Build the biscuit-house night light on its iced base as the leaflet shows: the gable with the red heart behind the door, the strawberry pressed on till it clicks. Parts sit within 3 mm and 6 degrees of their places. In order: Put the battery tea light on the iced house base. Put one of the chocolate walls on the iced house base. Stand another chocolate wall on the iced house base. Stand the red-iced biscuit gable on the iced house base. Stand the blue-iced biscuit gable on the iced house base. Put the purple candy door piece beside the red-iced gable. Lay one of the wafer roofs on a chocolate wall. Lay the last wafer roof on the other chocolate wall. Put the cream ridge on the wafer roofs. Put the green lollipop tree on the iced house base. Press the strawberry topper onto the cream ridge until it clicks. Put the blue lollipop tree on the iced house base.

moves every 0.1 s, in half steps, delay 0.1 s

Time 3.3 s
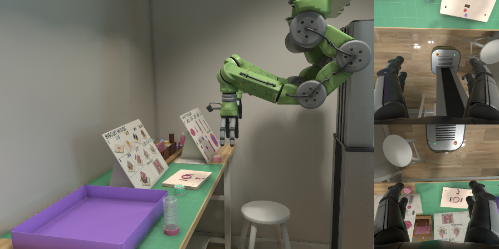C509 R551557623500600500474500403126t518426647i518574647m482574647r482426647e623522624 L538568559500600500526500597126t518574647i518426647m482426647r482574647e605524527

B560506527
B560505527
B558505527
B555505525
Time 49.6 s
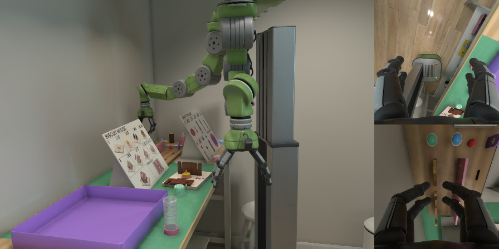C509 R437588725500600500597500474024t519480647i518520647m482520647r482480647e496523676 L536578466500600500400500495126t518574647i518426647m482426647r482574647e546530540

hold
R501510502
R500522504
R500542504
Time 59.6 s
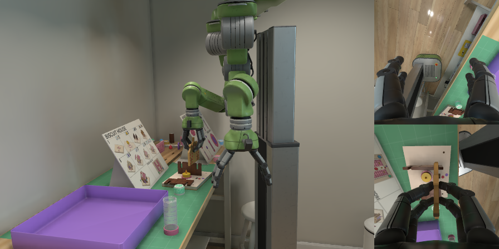C509 R505586600500600500593500462003t519491646i518509646m482509646r482491646e557542654 L536578465500600500400500495126t518574647i518426647m482426647r482574647e546531540

R501510502502500499500
R499522503504500498500
R498528501
R500530500
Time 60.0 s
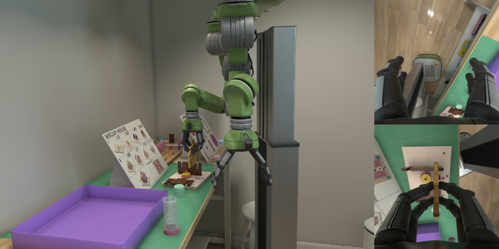C509 R505589600501600502593500462003t519491646i518509646m482509646r482491646e556542654 L536578465500600500400500495126t518574647i518426647m482426647r482574647e546531540

R501530502
R501530502
R501530502
R501532502
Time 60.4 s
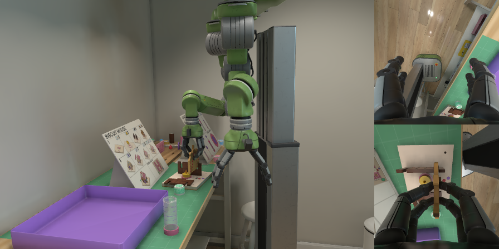C509 R504596600501600502593500462003t519491646i518509646m482509646r482491646e557544654 L536578465500600500400500495126t518574647i518426647m482426647r482574647e546531540

R501532502
R501530502
R500526500
R500522500
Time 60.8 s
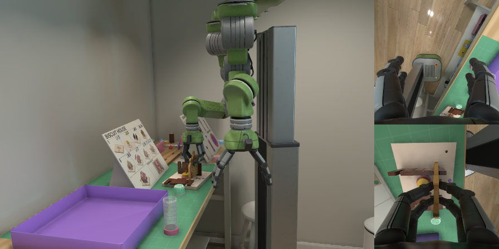C509 R505603600501600502593500462003t519491646i518509646m482509646r482491646e557545654 L536578465500600500400500495126t518574647i518426647m482426647r482574647e546531540

R501514502i500480490m500482493
R501512502502500499500i500481491m500480491
R500512500
hold
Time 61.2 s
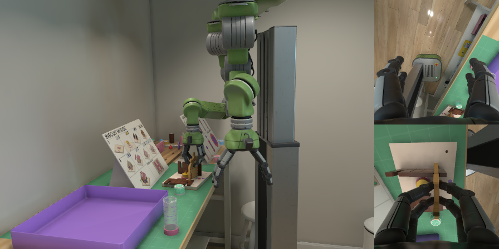C509 R505604601500600502592501462003t519491646i518509646m482509646r482491645e557546655 L536578466500600500400500495126t518574647i518426647m482426647r482574647e546531540

hold
R500500500
R500488500
R499474498
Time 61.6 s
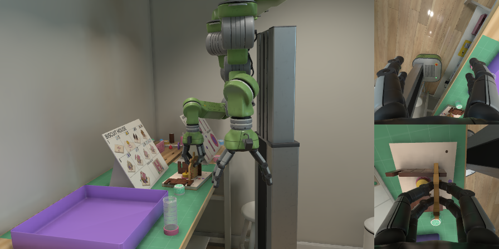C509 R505603601500600502592500462003t519491646i518509646m482509646r482491646e557546655 L536578466500600500400500495126t518574647i518426647m482426647r482574647e546531540

R500462500
R501458502
R501458502
R501458502
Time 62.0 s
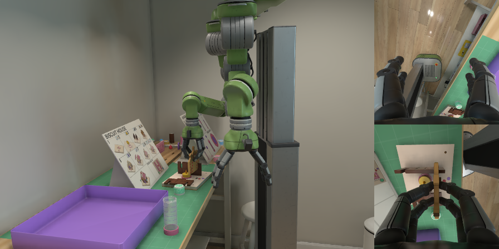C509 R505596600501600502593500462003t519491646i518509646m482509646r482490646e557545654 L536578465500600500400500495126t518574647i518426647m482426647r482574647e546531540

R500460500
R500466500
R500474500
R500486500
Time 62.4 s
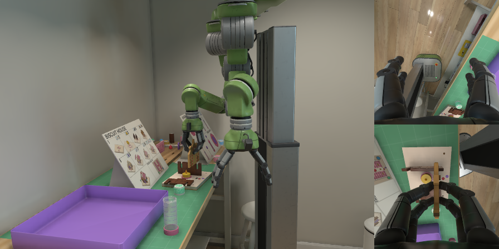C509 R505588600501600502592500462003t519491646i518509646m482509646r482490646e556543653 L536578465500600500400500495126t518574647i518426647m482426647r482574647e546531540

hold
hold
R501510502
R501520502
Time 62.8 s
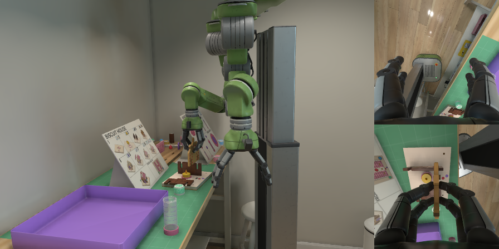C509 R505587600501600503593500462003t519491646i518509646m482509646r482490646e556542653 L536578465500600500400500495126t518574647i518426647m482426647r482574647e546531540

R501526502
R500530500
R500530500
R501530502
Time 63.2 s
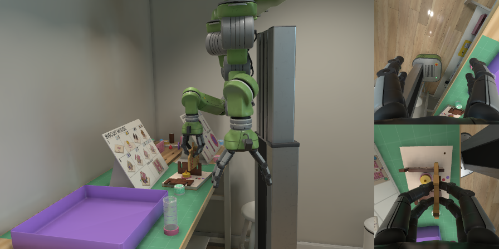C509 R505593600501600503593500462003t519491646i518509646m482509646r482490646e556544654 L536578465500600500400500495126t518574647i518426647m482426647r482574647e546531540

R501530502
R503530501
R503530501
R501530502
